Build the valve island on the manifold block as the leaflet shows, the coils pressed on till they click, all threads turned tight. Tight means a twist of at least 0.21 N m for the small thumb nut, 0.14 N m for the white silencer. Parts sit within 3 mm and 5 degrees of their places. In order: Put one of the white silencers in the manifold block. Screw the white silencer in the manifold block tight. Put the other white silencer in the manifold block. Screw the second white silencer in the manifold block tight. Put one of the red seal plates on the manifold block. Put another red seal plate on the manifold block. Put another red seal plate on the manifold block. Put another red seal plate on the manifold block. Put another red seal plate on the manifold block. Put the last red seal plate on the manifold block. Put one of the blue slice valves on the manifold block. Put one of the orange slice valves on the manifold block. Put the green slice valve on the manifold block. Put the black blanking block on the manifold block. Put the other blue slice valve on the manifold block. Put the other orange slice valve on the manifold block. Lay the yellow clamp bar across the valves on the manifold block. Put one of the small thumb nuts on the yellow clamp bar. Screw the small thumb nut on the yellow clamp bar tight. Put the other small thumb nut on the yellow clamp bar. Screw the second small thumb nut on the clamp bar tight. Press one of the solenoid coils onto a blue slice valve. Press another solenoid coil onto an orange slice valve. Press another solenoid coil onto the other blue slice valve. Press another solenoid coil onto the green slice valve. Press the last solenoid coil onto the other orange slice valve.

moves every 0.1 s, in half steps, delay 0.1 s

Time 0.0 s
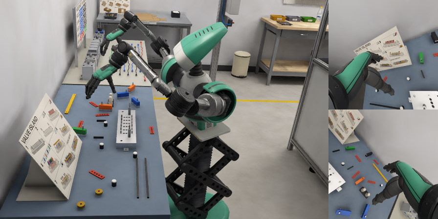C526 R437638709500600501409500458096t515488623i521606624m504606625r487607622l472604602e503639772 L440647591500600500591500541096t515512623i521394624m504394625r487393622l472396602e525637556

hold
Rm500498500
Ri498500500m500481499r500489501l500498501
Ri496500500m500456485r500458494l502476507
Ri495500500m502445462r502437467l506446496
Rm502460457r503450448l507440468
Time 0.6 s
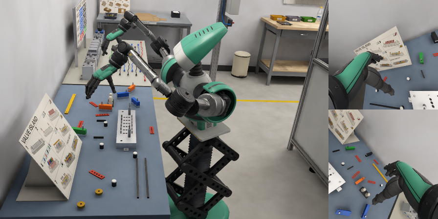C526 R437638709500600501409500458085t515488623i518605624m504571617r487576620l473588608e503639772 L440647591500600500591500541096t515512623i521394624m504394625r487393622l472396602e525637556

Ri498500500m502483470l505463455
Rl501490465
Rm500499494l500500486
Rm500500495r500501495l500501494
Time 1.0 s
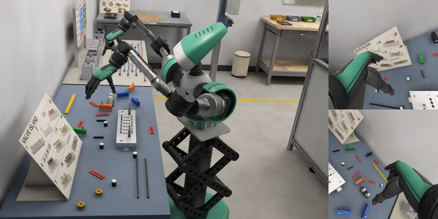C526 R437638709500600501409500458072t515488623i515605624m506543579r490539571l478538564e503639772 L440647591500600500591500541096t515512623i521394624m504394625r487393622l472396602e525637556

hold
R499502501
R497508503e504500501
R495514506501500501500e507504504
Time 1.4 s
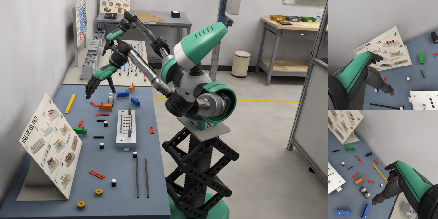C526 R437638709500600501409501458072t515488623i515606624m506543574r490540566l479539560e503639772 L440647591500600500591500541096t515512623i521394624m504394625r487393622l472396602e525637556

R495516509504502501500e509504505
R492522512504502501500e512504505
R491528513e515508508
R489534515503500503500e516512509
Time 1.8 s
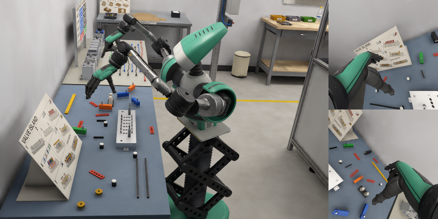C526 R435642711499600503409501459072t515488623i515606624m506543574r490540566l479539560e505640773 L440647591500600500591500541096t515512623i521394624m504394625r487393622l472396602e524637556

R490538517504500501500
R491544519
R491546516e519516509
R492550515e516524509
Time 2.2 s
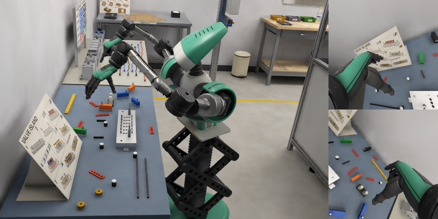C526 R433651715499600505409501459072t515488623i515606624m506543574r490540566l479539560e509642775 L440647591500600500591500541096t515512623i521394624m504394625r487393622l472396602e525637556

R494552513500498500500e513528509
R495552512500496500500e512528508
R497552506499496499500e513530509
R499554501499496499500e515526508
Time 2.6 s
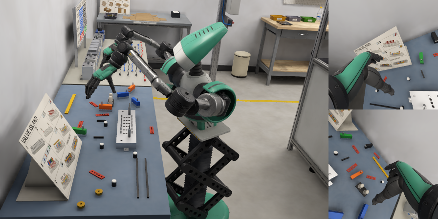C526 R432662718499600505410501457072t515488623i515606624m506543574r490540566l479539560e512648777 L440647591500600500591500541096t515512623i521394624m504394625r487393622l472396602e525637556

R500550497497494500500e513528506
R501546496496494499500e507528504
R502540491496494499500e503528503
R502536491496494499500e506520503
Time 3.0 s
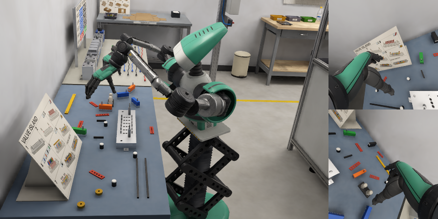C526 R432673717500600502411501453072t515488623i515606624m506543574r490540566l479539560e514654778 L440647591500600500591500541096t515512623i521394624m504394625r487393622l472396602e524637556

R502530491e506516503
R502522491497496500500e500516500
R503514494e500514500
R503508497
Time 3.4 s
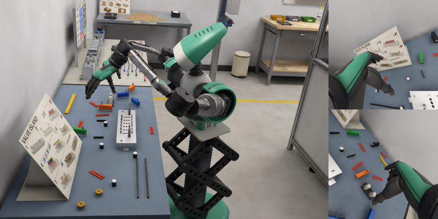C526 R432678715500600500413500450072t515488623i515606624m506543574r490540566l479539560e515658778 L440647591500600500591500541096t515512623i521394624m504394625r487393622l472396602e524637556

hold
hold
R500500500
R500510500t500506501i500495501
R501522499t500511501i500489501
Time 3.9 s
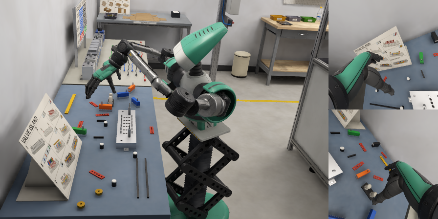C526 R432679715500600500413500450072t515488623i515606624m506543574r490540566l479539560e515658778 L440647591500600500591500541096t515512623i521394624m504394625r487393622l472396602e524637556

R501530499t500512501i500488501
R500536500499500499500t500513500i500488500
R500544500t500512500i500487500
R500548500t500513500i500487500
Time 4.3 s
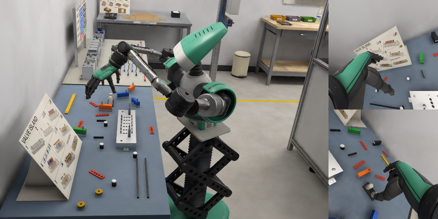C526 R433685714500600500413500450051t515502624i515591625m506543574r490540566l479539560e517658779 L440647591500600500591500541096t515512623i521394624m504394625r487393622l472396602e524637556

R500548500t500513500i500487500
R500544500t500511500i500489500
R500538500t500509500i500495500
R501532499t500501500i500496500
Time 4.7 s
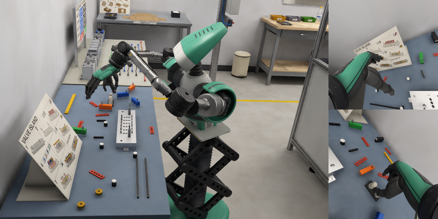C526 R433696715500600500413500450027t515517624i515575625m506543574r490540566l479539560e519658779 L440647591500600500591500541096t515512623i521394624m504394625r487393622l472396602e524637556

R501526499t500502500
R501520499t500502499i500496499
R500512500t501512498i501488498m500500498r500500497l500500498
Rt500502500i500499500m500501500r500500499l501500500
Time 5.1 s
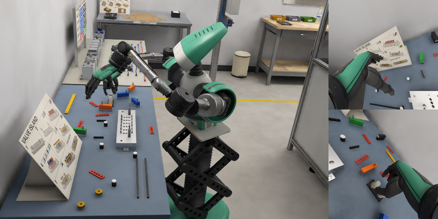C526 R433701714500600500413500450021t515521624i516571625m506543574r490540566l479539560e520657779 L440647591500600500591500541096t515512623i521394624m504394625r487393622l472396602e524637556

Rt500507499i500494499m500500499r500500499l500500499
Rt499495501i499506501m500500501r500500502l500500501
Ri499505501m500500501r500500501
hold
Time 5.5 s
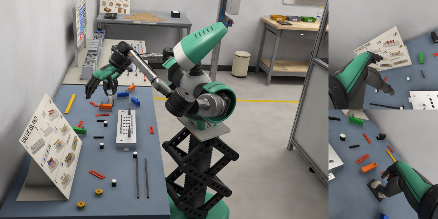C526 R433702714500600500413500450012t515528623i516566624m506543573r490540565l479539559e520657779 L440647591500600500591500541096t515512623i521394624m504394625r487393622l472396602e524637556

hold
hold
R501506501
R502514504e503506500
R502522504e503506500
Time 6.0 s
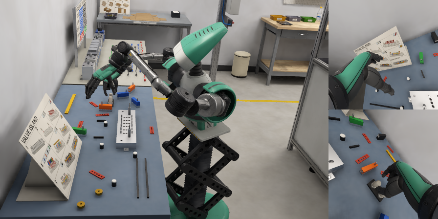C526 R433702714500600500413500450020t515522624i515571625m506544574r490540566l478539560e520657779 L440647591500600500591500541096t515512623i521394624m504394625r487393622l472396602e524637556

R500526503
R500526500
R501522499
R501518499
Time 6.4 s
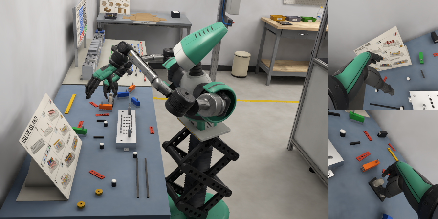C526 R433708715500600500413500450020t515522624i515571625m506544574r490540566l478539560e521658779 L440647591500600500591500541096t515512623i521394624m504394625r487393622l472396602e524637556

R500512500
hold
R500502500
R500500500
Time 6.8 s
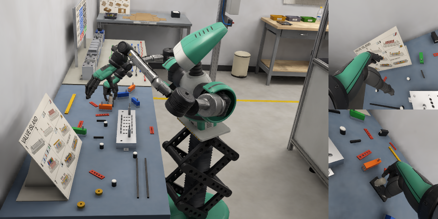C526 R433710715500600500413500450020t515522624i515571625m506544574r490540566l478539560e521657779 L440647591500600500591500541096t515512623i521394624m504394625r487393622l472396602e524637556

hold
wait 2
Rt500503500i500497500
Rt500505500i500495500
Rt500505500i500495500
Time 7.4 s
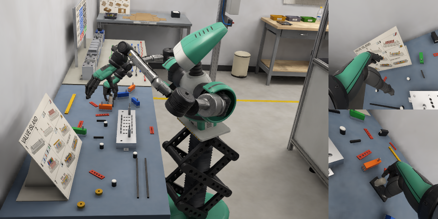C526 R433711715500600500413500450018t515524624i515570626m506544574r490540566l478539560e521657779 L440647591500600500591500541096t515512623i521394624m504394625r487393622l472396602e524637556

Rt500505500i500495500
Rt500504500i500495500
Rt500504500i500495500
Rt500501500
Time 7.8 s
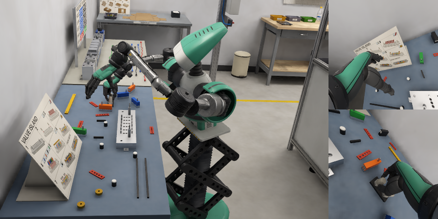C526 R433711715500600500413500450010t515529624i515564626m506544574r490540566l478539560e521657779 L440647591500600500591500541096t515512623i521394624m504394625r487393622l472396602e524637556

Rt501505498i501493498m500500499
Rt501512496i502487495m500500497r500500497l501500497
Rt502518495i503484494
R500498500t502517495m500500497r500500497
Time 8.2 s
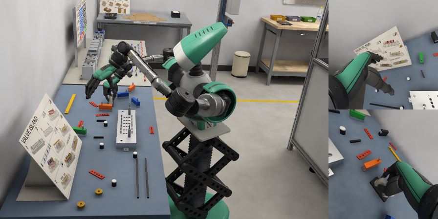C526 R433711715500600500413500450008t515530624i516561625m506544572r490540564l479539558e521657779 L440647591500600500591500541096t515512623i521394624m504394625r487393622l472396602e524637556

R500490500t502517495m500500497r500500497l501500498
R500480500m500500497r500500497l500500498
R503474500m500500497r500500497l500500498
R503472500m500500497r500500497l500500498
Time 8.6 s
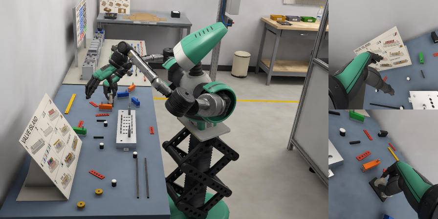C526 R433708715500600500413500450007t515530624i517561625m506544569r490540561l479539555e521657779 L440647591500600500591500541096t515512623i521394624m504394625r487393622l472396602e524637556

R500474500
R500480500t503517495m500500497r500501498l500501498
R500488500
hold
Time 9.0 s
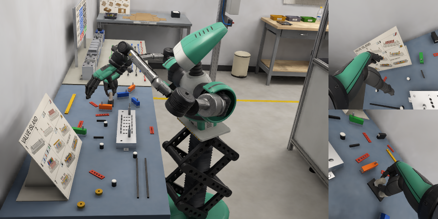C526 R433703715500600500413500450007t515530624i517561625m506544565r491540558l479540553e521657779 L440647591500600500591500541096t515512623i521394624m504394625r487393622l472396602e524637556

Rm500501498r499501499l500501499
hold
R500498497
R499492480r500501499l500501499
R498482458500498500500
R497472429
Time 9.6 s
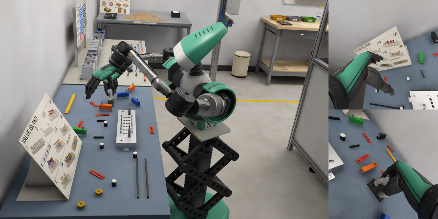C526 R433702713500600500413500450008t515530624i517561625m506545563r490541557l478541551e520657779 L440647591500600500591500541096t515512623i521394624m504394625r487393622l472396602e524637556

R498468407
R503476389500498500500
R506490381500496500500
R508498378
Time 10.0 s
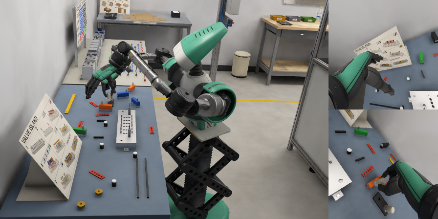C526 R432697695500600499414500449008t515530624i517561625m506545563r490542556l478542551e504657776 L440647591500600500591500541096t515512623i521394624m504394625r487393622l472396602e524637556

R513500379501498501500
R518500379501498501500e399502430
R523500380500496500500
R527498381
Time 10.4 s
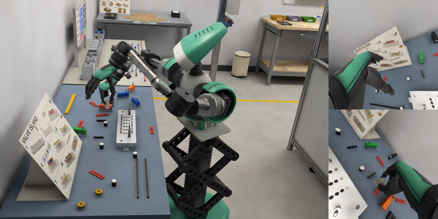C526 R435697669500600500415500447008t515530624i517561625m506545563r490542556l478542551e482659763 L440647591500600500591500541096t515512623i521394624m504394625r487393622l472396602e524637556

R533500381500498500500
R537500382499498501500t504517494i501486495r500501500
R541500383499496501500e442494391
R544500386
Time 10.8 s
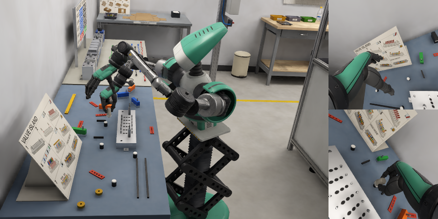C526 R441697643500600500416500446008t515531624i516561625m506545563r490542556l478542551e465659743 L440647591500600500591500541096t515512623i521394624m504394625r487393622l472396602e524637556

R548498387500498500500
R554502390500498500500
R556502394499496501500t501515495i502484495e483492388
R552502407
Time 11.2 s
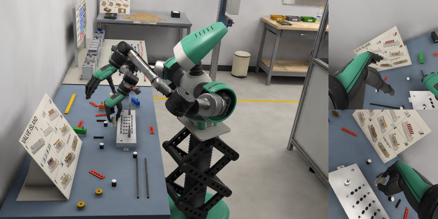C526 R451697619501600500417501444007t517531624i515562625m506545563r490543556l478542551e456658718 L440647591500600500591500541096t515512623i521394624m504394625r487393622l472396602e525637556

R545502424
R533508449 L501496501
R520516469500498500500
R509514487
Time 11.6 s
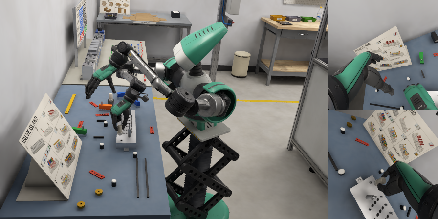C526 R460698603500600500418500443007t517531624i515562625m506545563r490543556l478542551e455657700 L440647591500600500591500541096t515512623i521394624m504394625r487393622l472396602e524637556

R504506496
hold
hold
hold
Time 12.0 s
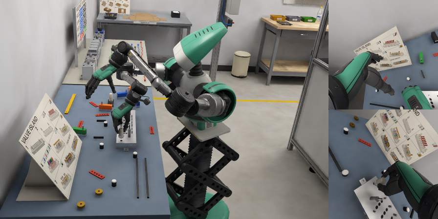C526 R461700601500600500418500442007t517531624i515562625m506545563r490543556l478542551e455658697 L440647591500600500591500541096t515512623i521394624m504394625r487393622l472396602e524637556

R501500499
R503504497t500515495i503484494
R506508497499498501500
R504510498
R503510500
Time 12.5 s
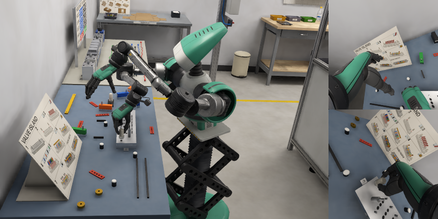C526 R462701600500600499419499442008t515531624i516562625m506545563r490543556l478542551e455659697 L440647591500600500591500541096t515512623i521394624m504394625r487393622l472396602e524637556

R500510500
R500508500
R500508500
R500506500
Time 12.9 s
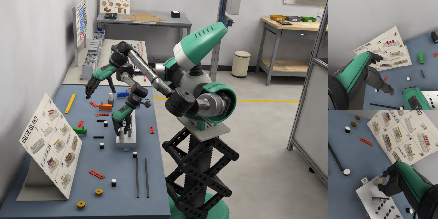C526 R462704600500600499419499442007t515531624i516562625m506545563r490543556l478542551e455660697 L440647591500600500591500541096t515512623i521394624m504394625r487393622l472396602e524637556

R500504500
R500500500
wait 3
R503500500
hold
Rt502512496i502488496m500500501r500500501l500500501
Rt500498500i500502500m500500502r500499502
Rt499495500i501504500m500500503r500499502l500499502
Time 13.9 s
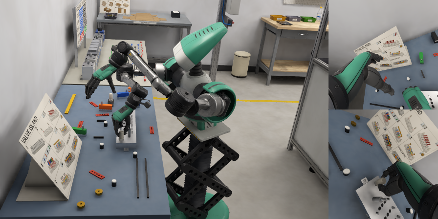C526 R462704600500600499419499442008t515531623i516562625m506545563r490543557l478542551e455660697 L440647591500600500591500541096t515512623i521394624m504394625r487393622l472396602e524637556

Rt495496500i505503500r500499502
Rt490500500i510499500m500500502r500500502l501499502
R500498500t487505500i512495500m500500502r500500502
Rt490508500i509493500
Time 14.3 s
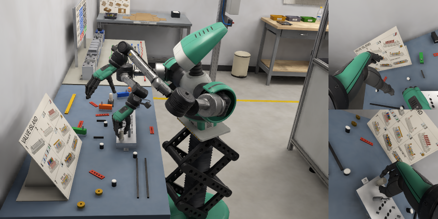C526 R462704600500600499419499442012t507528624i524565625m506545566r490542559l478541554e455660697 L440647591500600500591500541096t515512623i521394624m504394625r487393622l472396602e524637556

Rt498510500i502491499m500500502r500500501l500500501
Rt508513499i495487497r500500501
Rt513516497i491484494l500500501
Rt515510498i493488495r500500501
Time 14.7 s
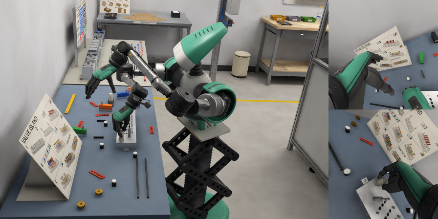C526 R462704600500600499419499442000t502537624i528556625m506545568r490542561l478541555e455660697 L440647591500600500591500541096t515512623i521394624m504394625r487393622l472396602e524637556

hold
Rt515511497i496488495
Rt514513496i495487494m500500501
Rt514514495i495486493
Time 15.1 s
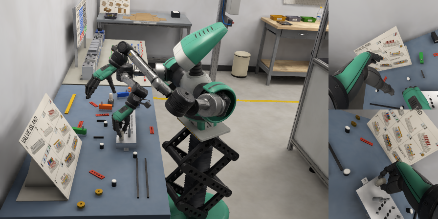C526 R462704600500600499419499442003t506534624i525558625m506545568r490542561l478541555e455660697 L440647591500600500591500541096t515512623i521394624m504394625r487393622l472396602e524637556

Rt513516494i495485493r500500501
Rt512517493
Rt511518493i497483493l500500501
hold
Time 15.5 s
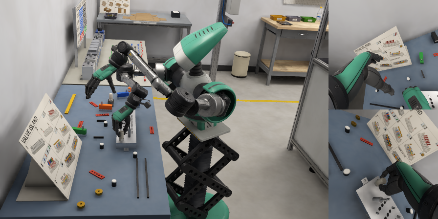C526 R462704600500600499419499442007t512531624i519561625m506545569r490542562l478541555e455660697 L440647591500600500591500541096t515512623i521394624m504394625r487393622l472396602e524637556

Rt503500500i498501500
Rt501497500i500504500
Rt501496500i500504500
Rt497497499i502502499
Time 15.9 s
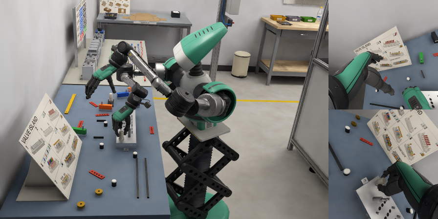C526 R462704600500600499419499442011t516529624i515565625m506545569r490542562l478541556e455660697 L440647591500600500591500541096t515512623i521394624m504394625r487393622l472396602e524637556

Rt491500500i508500500
Rt486504500i512496500
Rt487507500i512493500
Rt494508499i506492499
